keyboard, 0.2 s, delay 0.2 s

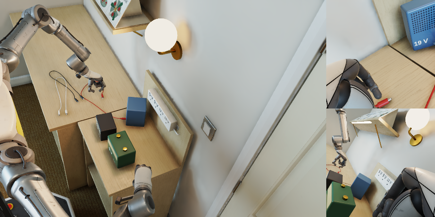R 39 1139 670, -5 87 50, 8 -49 87, 0, tips 23 48 87, 19 51 134, 6 47 80, -11 43 72. L -240 1336 1348, 6 98 -20, -95 0 -32, 12, tips 16 -30 122, 18 -71 123, 7 -47 79, -11 -44 71. Base. Camera 2153, 9 73 68, 99 -13 0

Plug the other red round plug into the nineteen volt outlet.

L> d14 f17 w9 e1 x1
